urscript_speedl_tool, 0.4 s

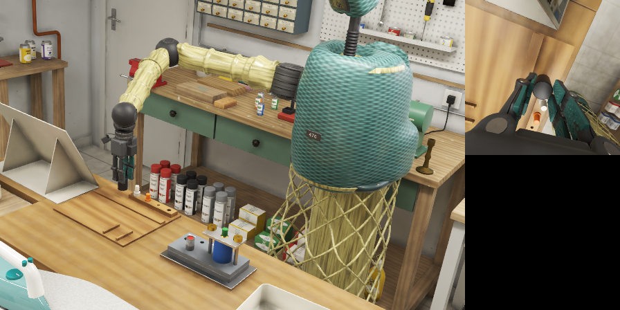R -304 949 1950, 0 100 0, 56 0 83, 33. Camera 1042, 4 39 92, 100 -9 0

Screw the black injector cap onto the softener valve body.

speedl(in_tool([0.000, -0.002, -0.092, 0.00, 0.00, 0.00]), a=5)
rq_move(192)
